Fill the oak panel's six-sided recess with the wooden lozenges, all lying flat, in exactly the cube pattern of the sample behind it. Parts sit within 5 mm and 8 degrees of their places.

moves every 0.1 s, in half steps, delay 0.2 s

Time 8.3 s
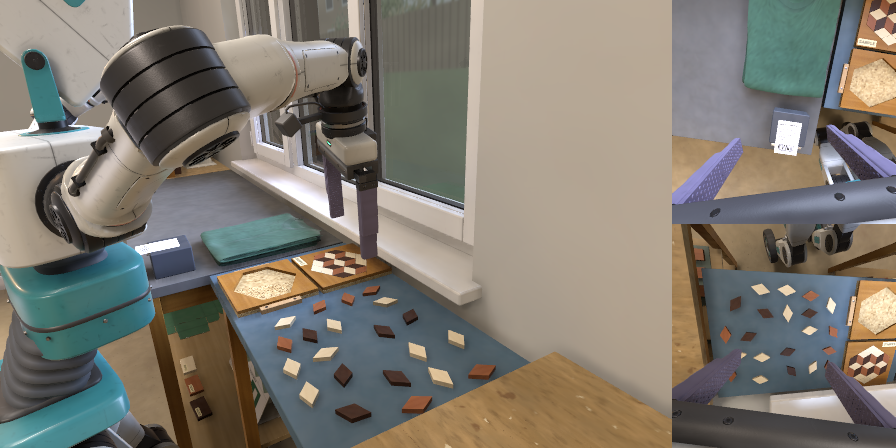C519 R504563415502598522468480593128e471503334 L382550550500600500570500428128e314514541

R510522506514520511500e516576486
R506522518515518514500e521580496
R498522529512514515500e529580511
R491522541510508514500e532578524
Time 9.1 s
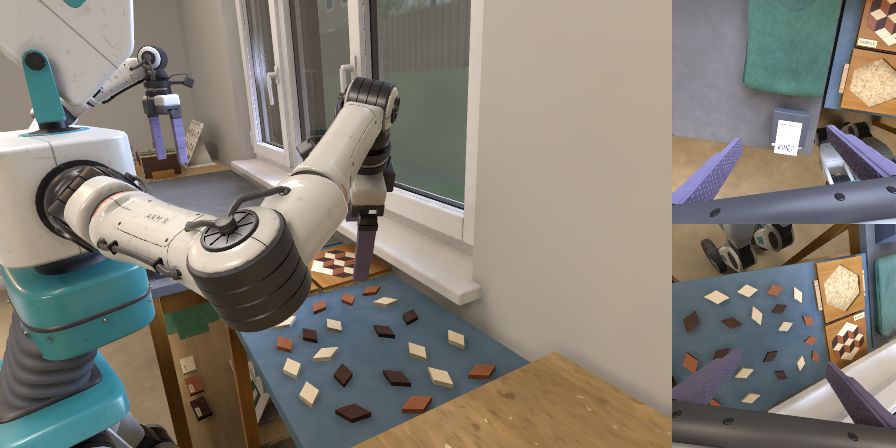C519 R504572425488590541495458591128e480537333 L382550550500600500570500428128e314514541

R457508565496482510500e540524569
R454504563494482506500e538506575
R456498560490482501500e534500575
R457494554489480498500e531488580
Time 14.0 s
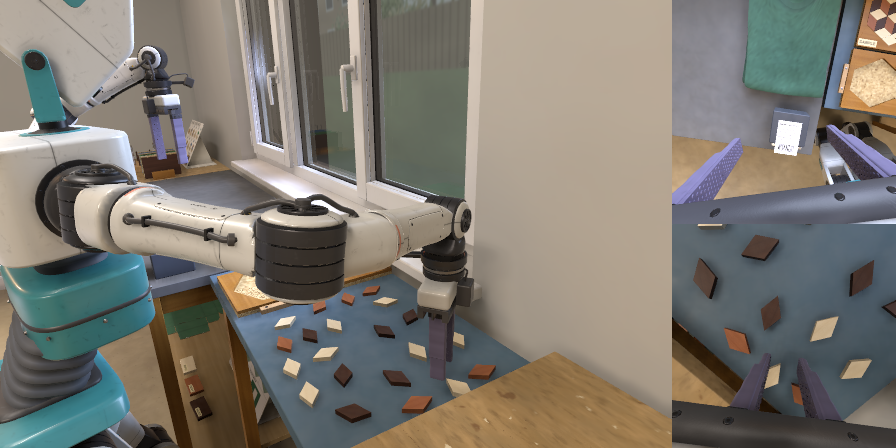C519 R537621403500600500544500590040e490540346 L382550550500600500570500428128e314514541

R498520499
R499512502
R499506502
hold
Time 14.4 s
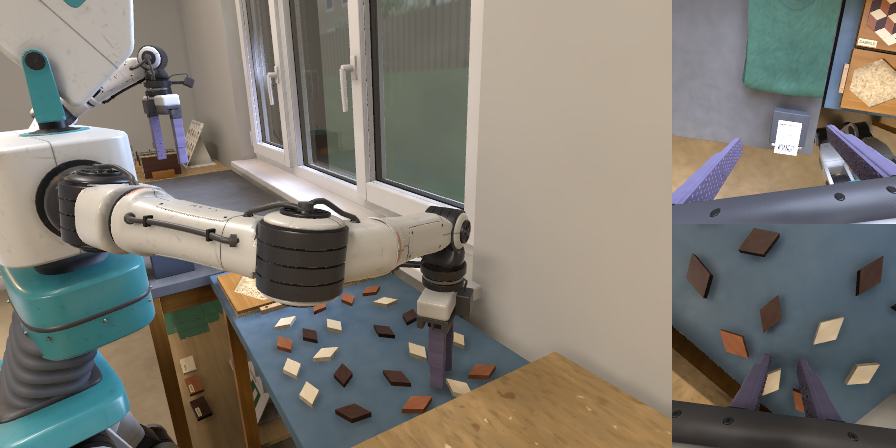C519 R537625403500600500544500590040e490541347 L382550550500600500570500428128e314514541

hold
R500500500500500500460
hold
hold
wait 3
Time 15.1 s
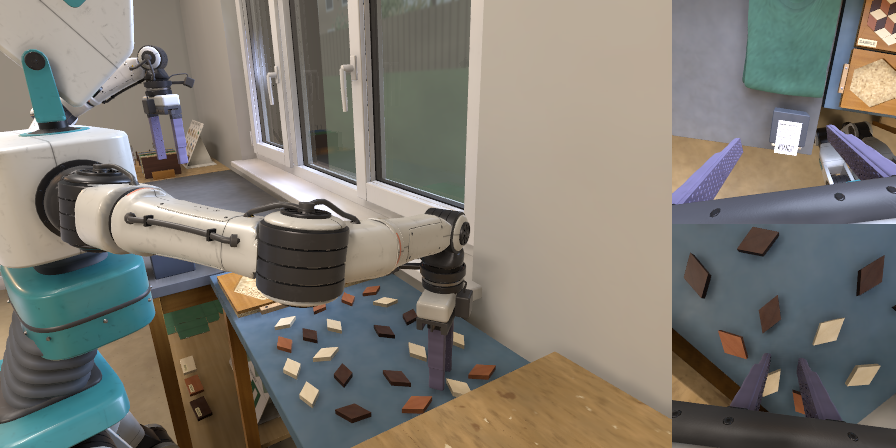C519 R537625403500600500544500590040e490541347 L382550550500600500570500428128e314514541

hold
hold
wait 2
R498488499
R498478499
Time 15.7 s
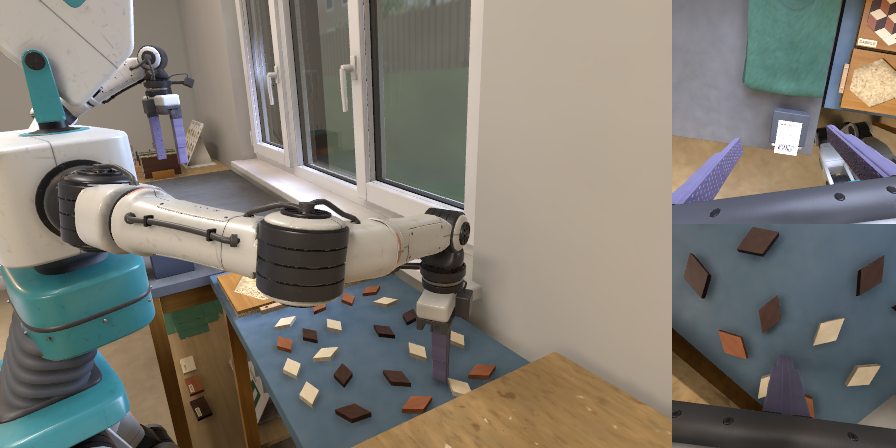C519 R537625403500600500544500590000e490541347 L382550550500600500570500428128e314514541

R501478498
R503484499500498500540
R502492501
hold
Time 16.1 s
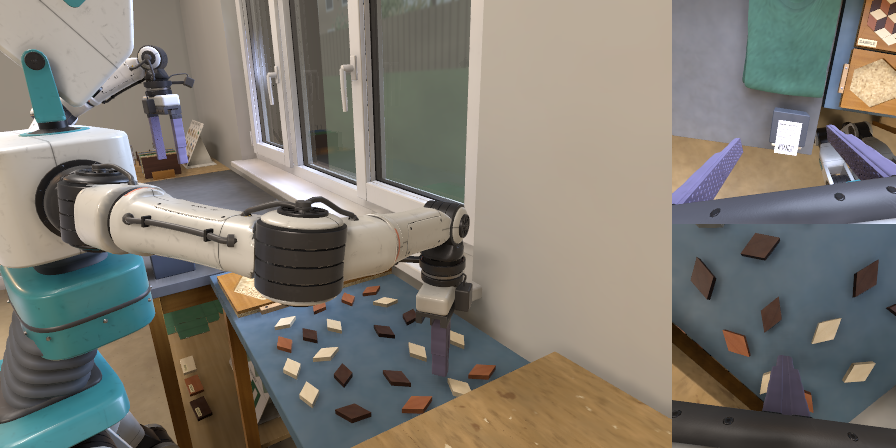C519 R537622403500600500544500590000e489540346 L382550550500600500570500428128e314514541

hold
R500500500
hold
hold
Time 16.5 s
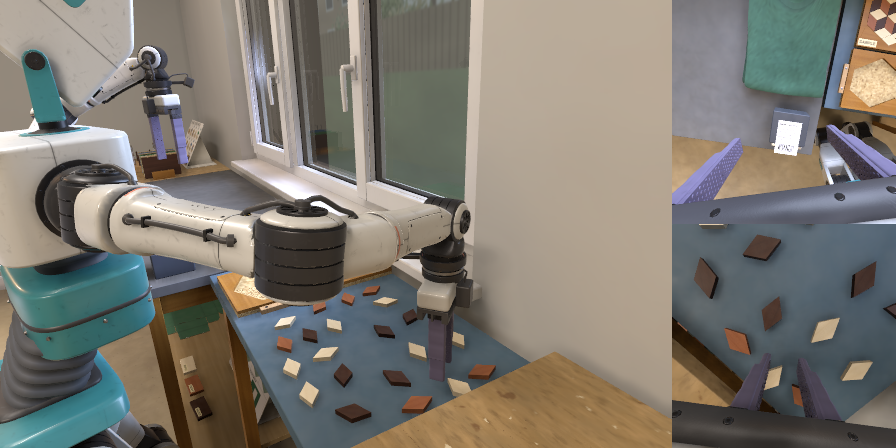C519 R537621403500600500543500590040e490540346 L382550550500600500570500428128e314514541

hold
R512492484500504500500
R526488469500506500500
R529496464500506500500
R527508467500504500500
R516508482
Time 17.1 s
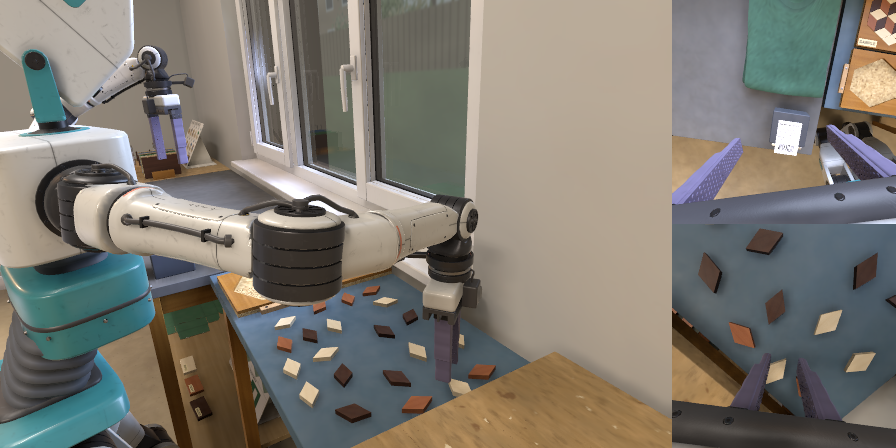C519 R540619399500600500545500589040e489540345 L382550550500600500570500428128e314514541

hold
R500500500
hold
R500502500
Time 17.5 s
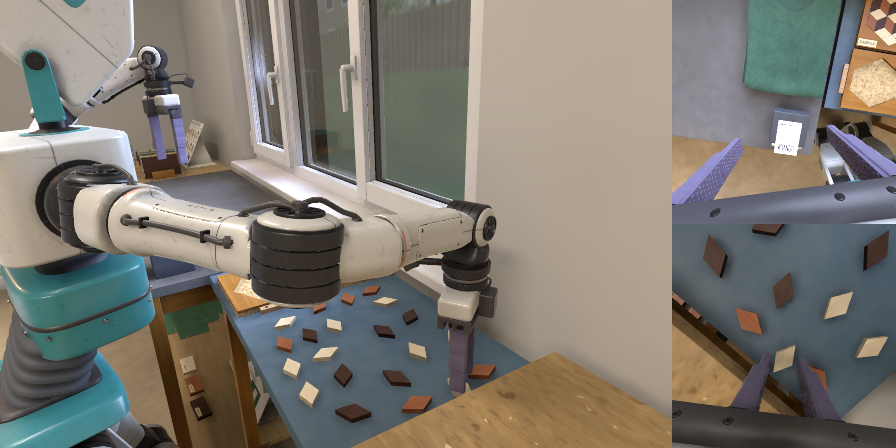C519 R544620395500600500547500588040e489540345 L382550550500600500570500428128e314514541

R500512500
R500524500
R500524500
R500516500
R500506500
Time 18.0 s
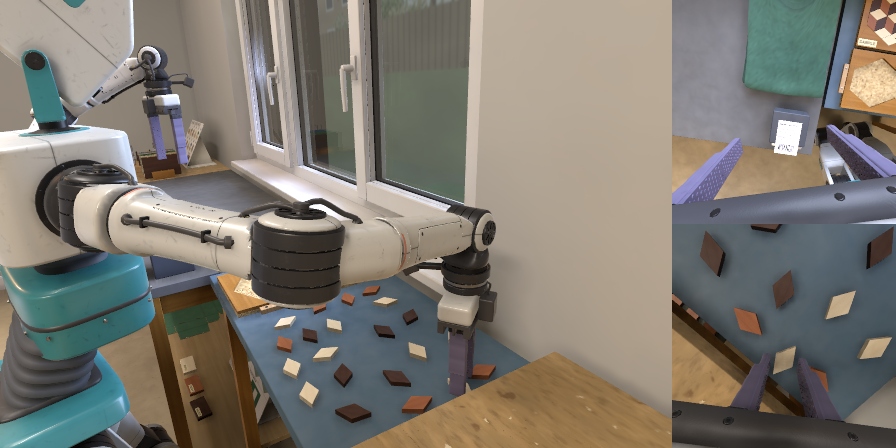C519 R544623395500600500547500588040e489541345 L382550550500600500570500428128e314514541

hold
R500500500500500500460
hold
hold
hold
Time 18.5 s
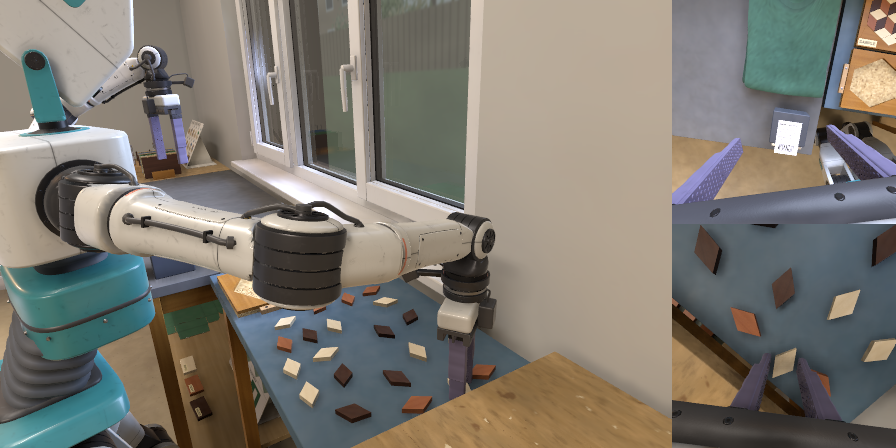C519 R544625395500600500547500589040e489541346 L382550550500600500570500428128e314514541

hold
hold
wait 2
R496484502
R488466509
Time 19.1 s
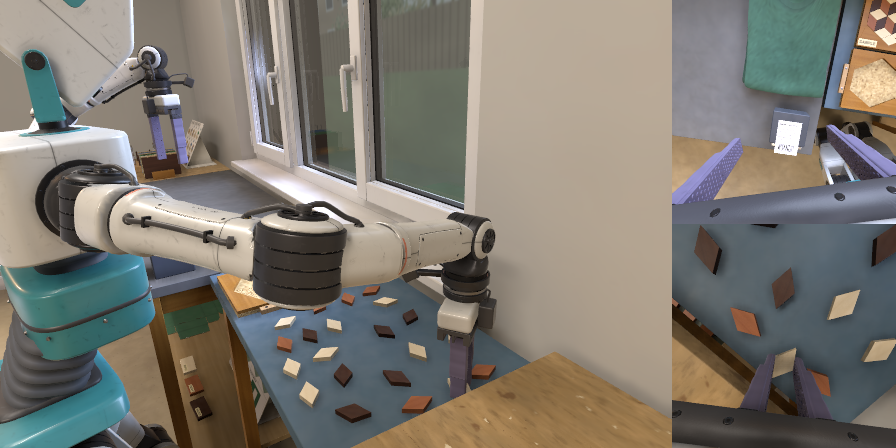C519 R544625395500600500547500589028e489541346 L382550550500600500570500428128e314514541

R471458524
R453462542500502500500e498484492
R435476556
R421490567500502500500
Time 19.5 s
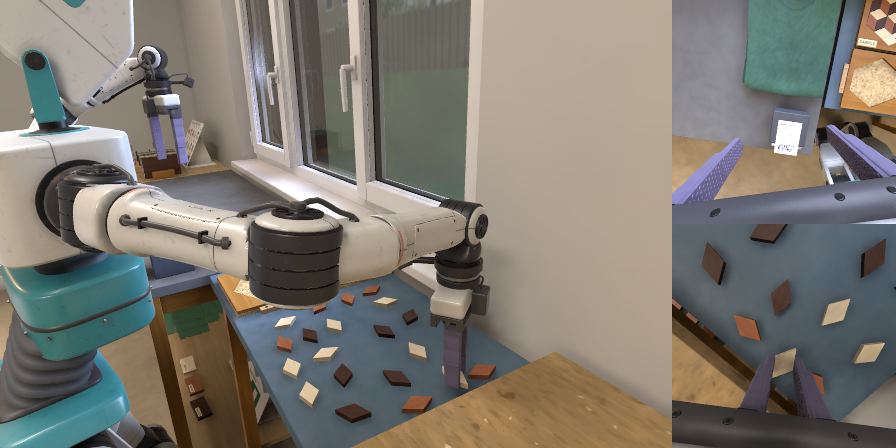C519 R540619398500600500547500589028e488540344 L382550550500600500570500428128e314514541

R416498571499502502500
R416500571
R416502571501502503500
R416500571
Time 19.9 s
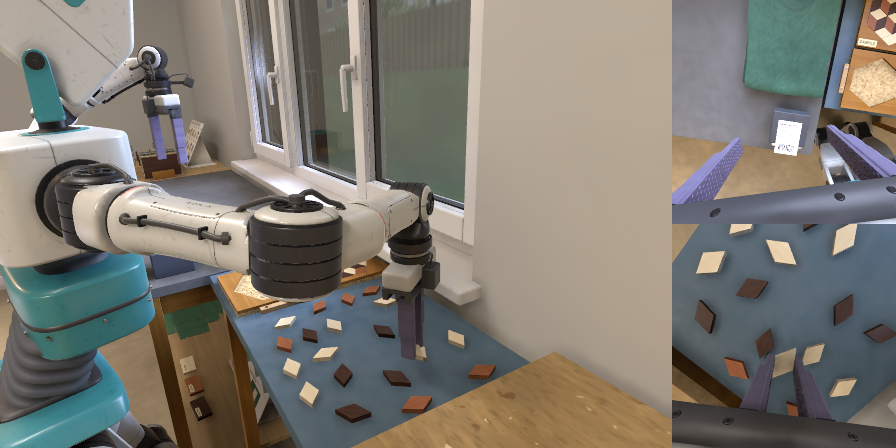C519 R524616412501600500548500588028e489539345 L382550550500600500570500428128e314514541

R416500571
R418500572502502501500e521502553
R418500572e522500563
R416500571e521502569
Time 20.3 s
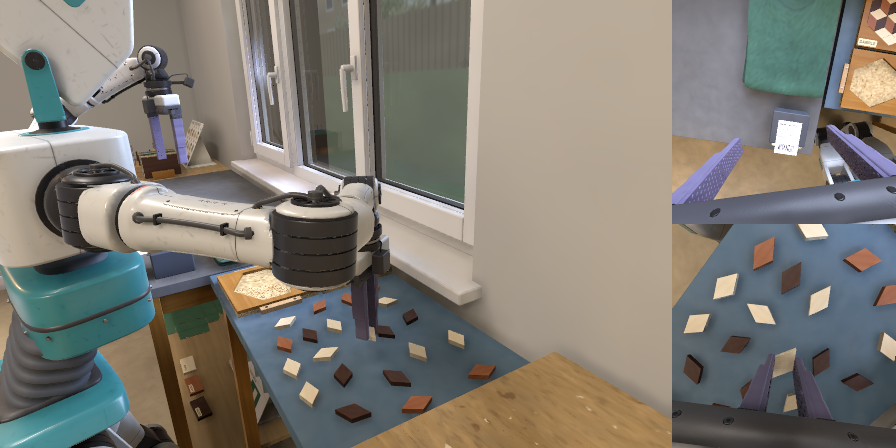C519 R505616427501600500549500587028e493540354 L382550550500600500570500428128e314514541

R416500571500502500500
R416500571
R416500571
R416500571501502503500
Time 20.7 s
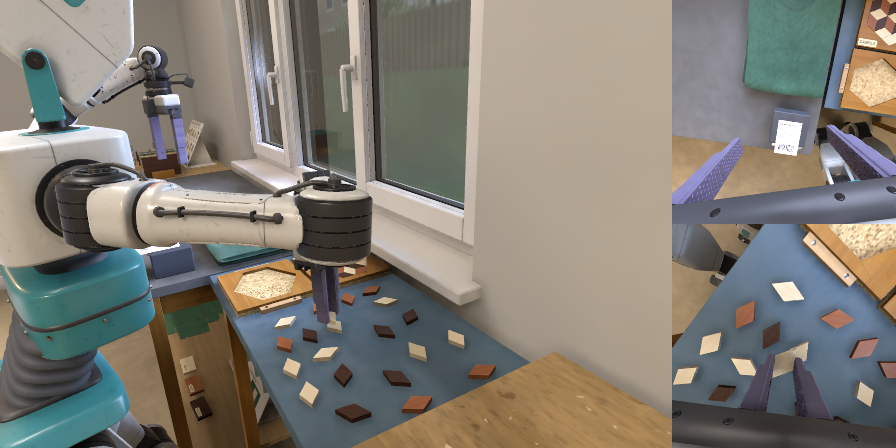C519 R487616443501600500550500586028e498541369 L382550550500600500570500428128e314513541

R416500571
R419500570e489500601
R418500572503502499500e483498600
R418500572e473504601
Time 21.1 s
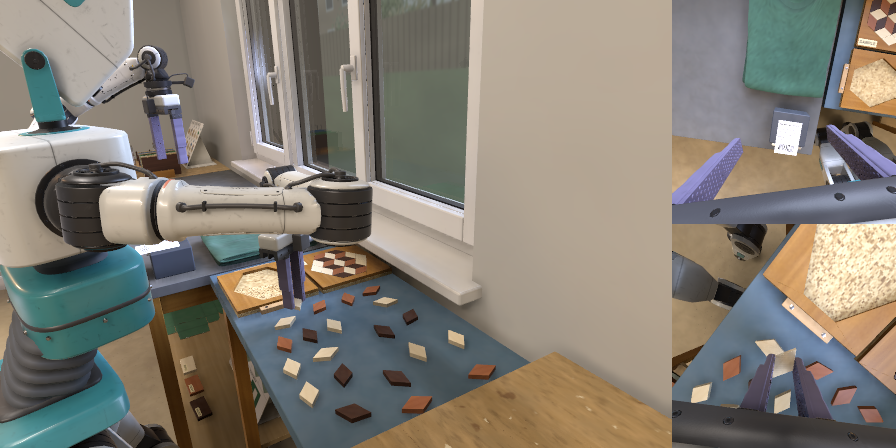C519 R468616459500600499551501586028e499543391 L382550550500600500570500428128e314513541

R416500571e466508597
R417500569502502501500e459508592
R425502564e456510583
R434506558
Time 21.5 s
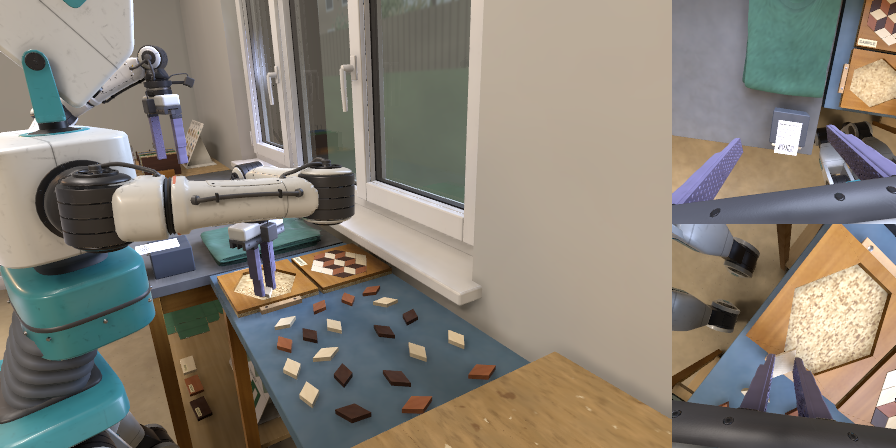C519 R450616475501600500552500585028e493544414 L382550550500600500570500428128e314514541

R450508542
R466508528502502501500
R482506515
R493504507
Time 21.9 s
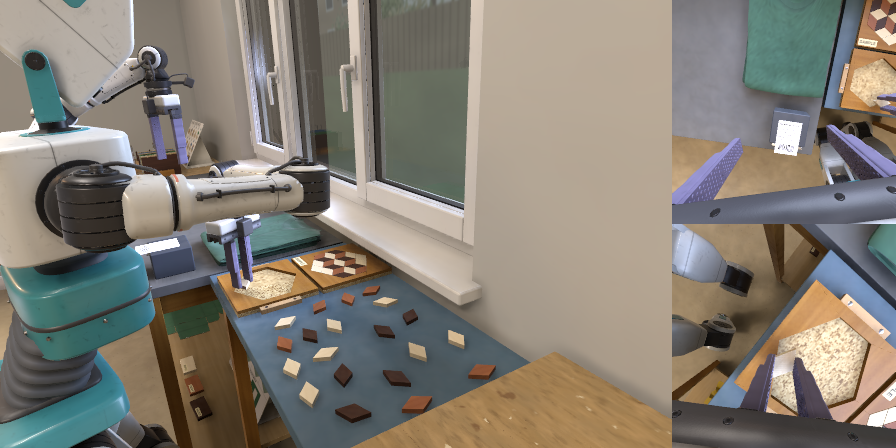C519 R435617487501600500553500585028e483546430 L382550550500600500570500428128e314514541

hold
hold
hold
R499508502
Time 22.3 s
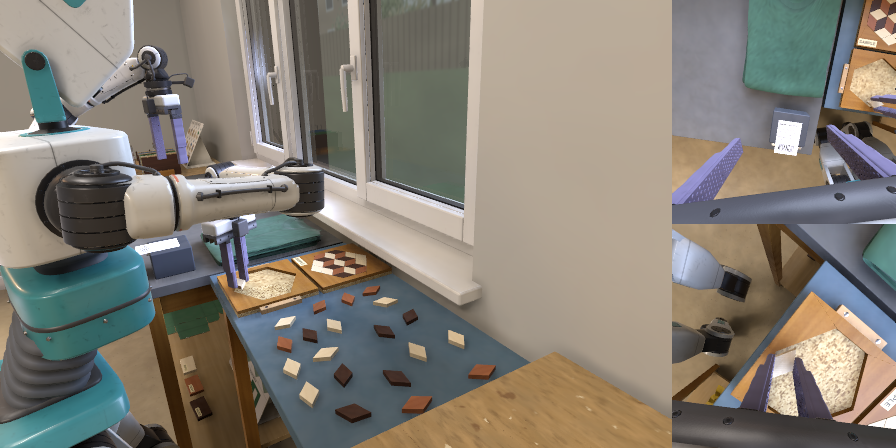C519 R432618489500600500554500584028e482546432 L382550550500600500570500428128e314514541

R501516503
R501516503
R500510500
R497506498
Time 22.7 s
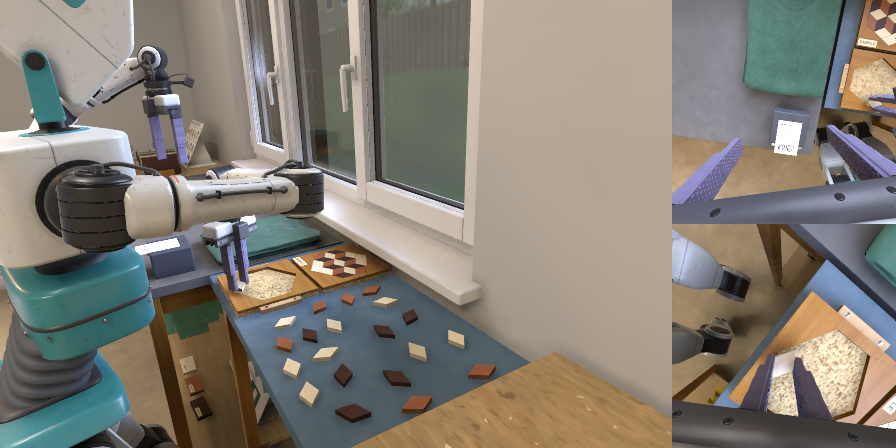C519 R432620490500600500554500584028e481547433 L382550550500600500570500428128e314514541

R493502496
R497500498
R500500500500498500512
hold
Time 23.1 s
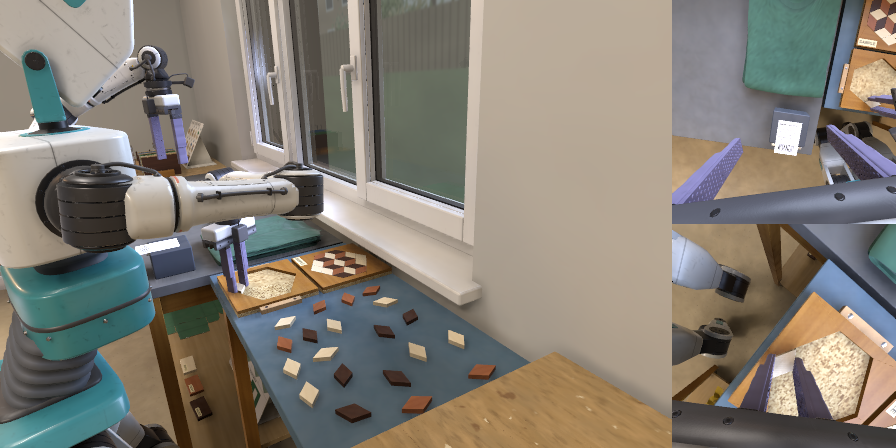C519 R432621490500600501554499584028e481548433 L382550550500600500570500428128e314514541

hold
hold
hold
hold
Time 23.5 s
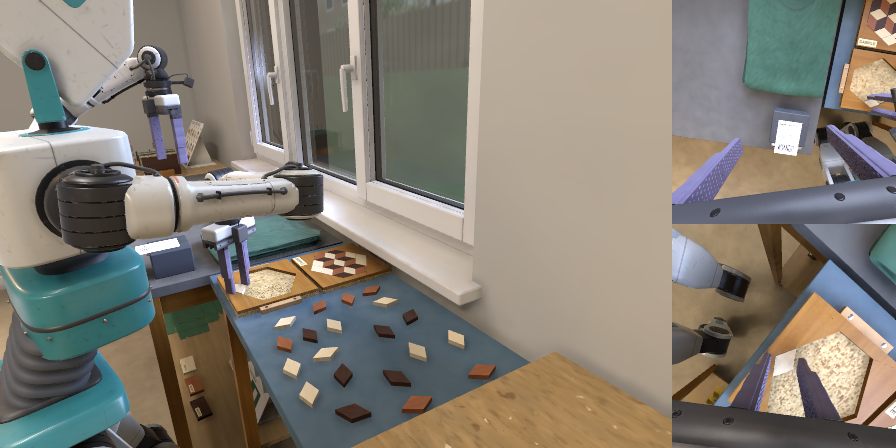C519 R432621490500600501553499585040e481548433 L382550550500600500570500428128e314514541

R503482495
R506468490500502500500
R517472473
R526484450499502502500
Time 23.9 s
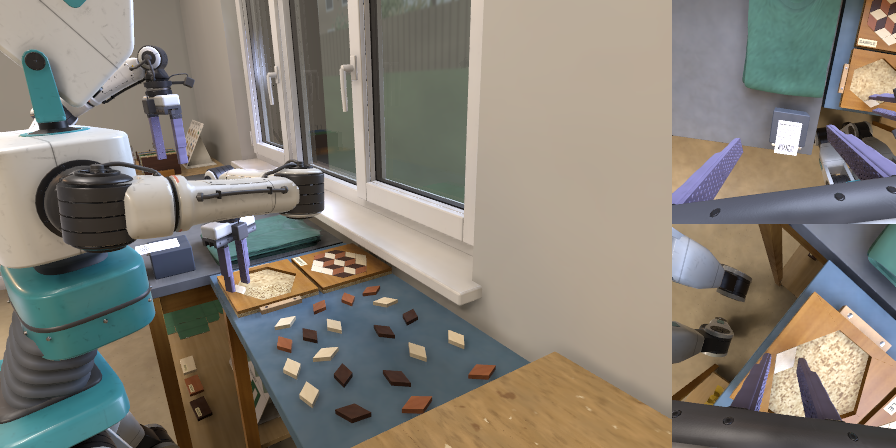C519 R432619489500600501554499584040e481547432 L382550550500600500570500428128e314514541

R538492432497504501500
R544498421
R545500415500502500500
R544500414500502500500
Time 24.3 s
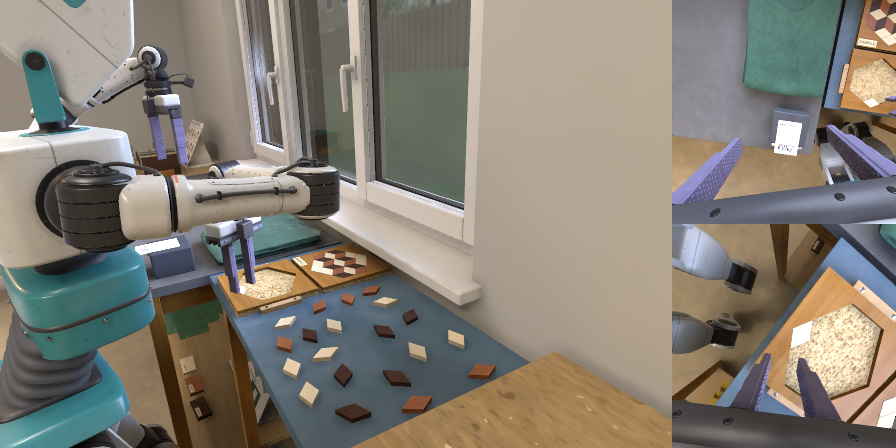C519 R439615477500600500555500583040e488545423 L382550550500600500570500428128e314514541

R545502415498502499500
R545502415497504501500
R546500413
R545500415498502499500
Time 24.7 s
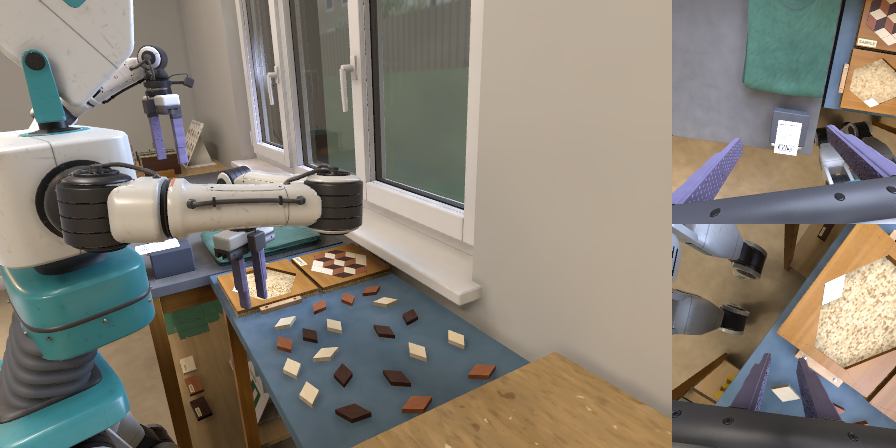C519 R449616458500600501557499582040e497544403 L382550550500600500570500428128e314514541

R545500415498502499500
R545502415e491482389
R545504415497504501500e482484385
R545506415
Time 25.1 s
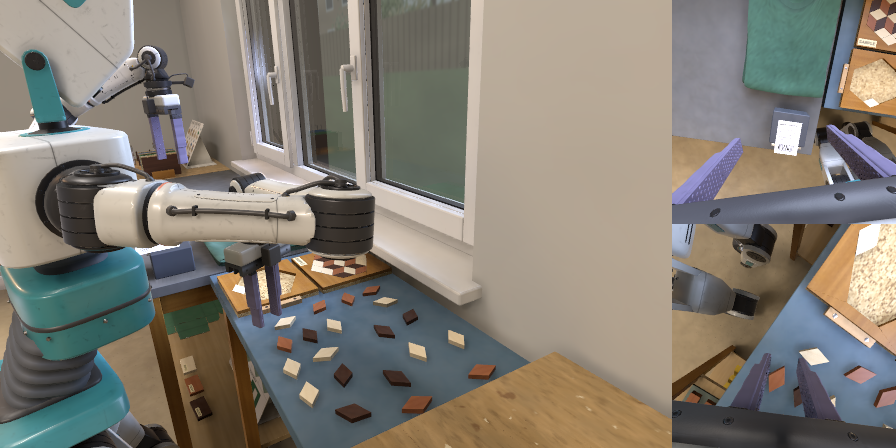C519 R459616439500600501558499581040e499543378 L382550550500600500570500428128e314514541

R544512421498502499500
R540518428498502499500
R529518445
R519514465498502499500
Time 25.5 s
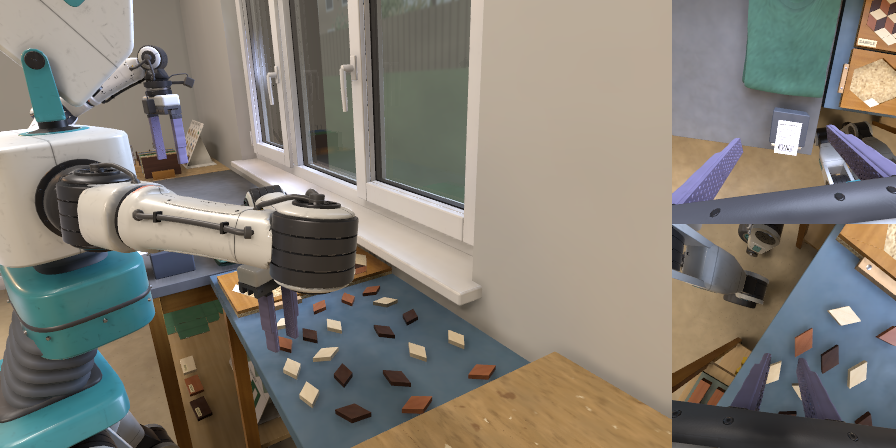C519 R469618421500600500560500580040e492541352 L382550550500600500570500428128e314514541

R509508485
R503502495
hold
hold
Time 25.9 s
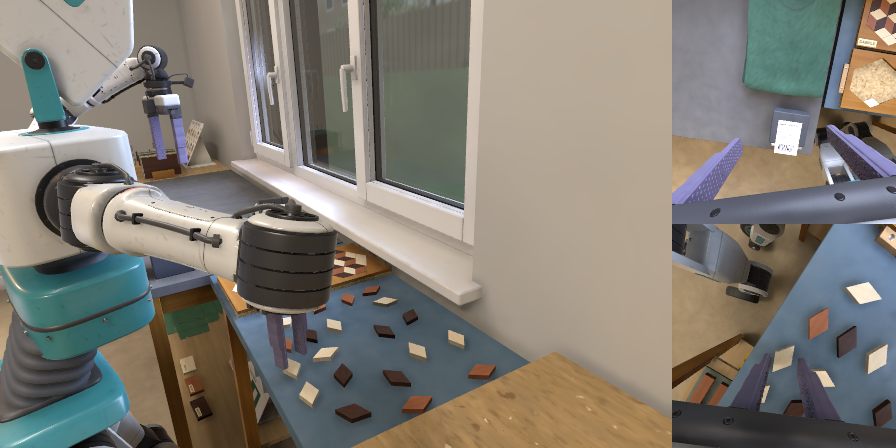C519 R473620414500600500561500579040e487540341 L382550550500600500570500428128e314513541

R497512501
R496522500
R498522499
R500514500
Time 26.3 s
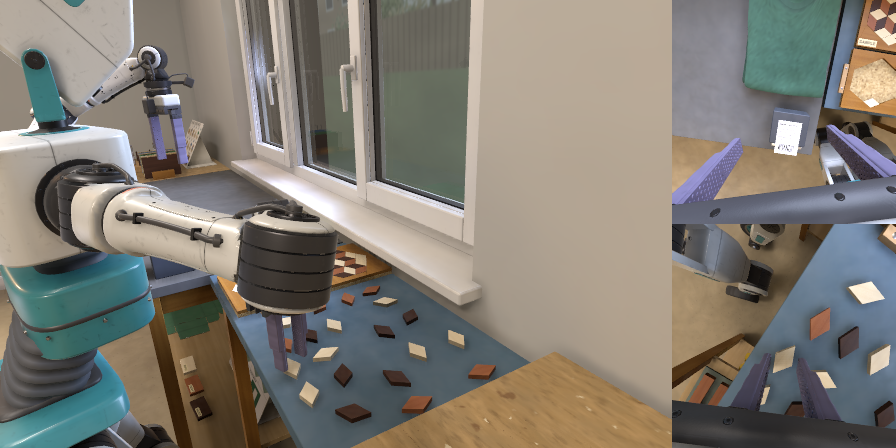C519 R472622414500600500561500579040e487540342 L382550550500600500570500428128e314513541

R500508500
hold
hold
R500500500500500500460
